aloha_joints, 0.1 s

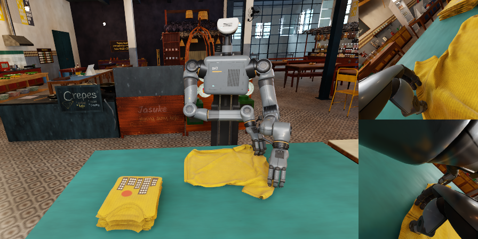R joints 30 5 -78 94 -4 -75 65, 387 195 824, 0 1 -100, 89 46 1, 39, tips 16 19 123, 26 75 125, 6 75 125, -15 75 121. L joints 20 14 -10 82 15 -61 4, 653 229 823, 1 -1 -100, -98 18 -1, 39, tips 16 -19 124, 26 -75 125, 6 -74 125, -15 -75 121. Torso joints 700. Base. Camera 1487 40 1367, -92 -24 -32, -24 97 -3
[0.349, 0.237, -0.172, 1.436, 0.261, -1.069, 0.071, 0.41, 0.016, -0.019, 0.124, 0.026, -0.075, 0.125, 0.006, -0.074, 0.125, -0.015, -0.075, 0.121, 0.519, 0.089, -1.366, 1.648, -0.069, -1.307, 1.127, 0.41, 0.016, 0.019, 0.123, 0.026, 0.075, 0.125, 0.006, 0.075, 0.125, -0.015, 0.075, 0.121, 0.700, 0.000, 0.000, 0.000]

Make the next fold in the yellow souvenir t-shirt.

[0.349, 0.237, -0.173, 1.430, 0.261, -1.062, 0.070, 0.40, 0.017, -0.020, 0.124, 0.026, -0.075, 0.125, 0.006, -0.075, 0.125, -0.015, -0.074, 0.121, 0.517, 0.088, -1.368, 1.642, -0.070, -1.301, 1.129, 0.41, 0.016, 0.019, 0.123, 0.026, 0.075, 0.125, 0.006, 0.075, 0.125, -0.015, 0.075, 0.121, 0.700, 0.000, 0.000, 0.000]
